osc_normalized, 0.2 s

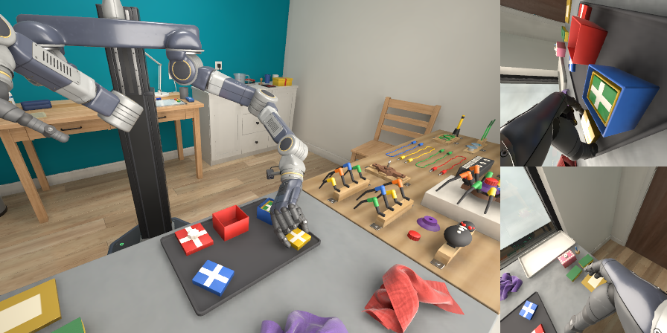R 582 -88 272, 24 62 -75, 72 -63 -29, 96, tips 15 -12 123, 21 106 124, 4 106 125, -13 107 122, -28 104 102. L 627 411 21, 59 28 -76, -43 90 -1, 41, tips 15 -8 125, 15 -85 126, 6 -43 74, -10 -41 66, -22 -40 60. Base. Camera 1029 140 451, -84 29 -45, 31 95 4

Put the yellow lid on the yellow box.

[0.000, 0.000, 0.000, 0.000, 0.000, 0.000, -1.00, 0.000, 0.000, 0.000, 0.000, 0.000, 0.000, 0.000, 0.000, 0.000, 0.000, 0.000, 0.000, 0.000, 0.000, 0.000, 0.000, 0.000, 0.000, 0.000, 0.000, 0.000, 0.17, 0.000, -0.011, 0.000, 0.000, 0.013, 0.000, 0.000, 0.000, 0.000, 0.000, 0.000, 0.000, 0.000, 0.000, 0.000, 0.000, 0.000, 0.000]
